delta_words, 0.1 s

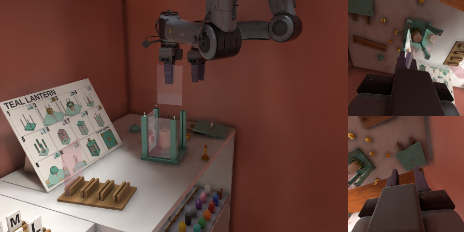R 105 277 1445, 0 100 0, 54 0 84, 40. L -16 243 1231, 0 100 0, -31 0 -95, 8. Base. Camera 522, 0 30 96, 100 0 0

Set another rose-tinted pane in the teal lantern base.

R right 0 L left 1 down 5 tipaway 0 close 8 B500500500
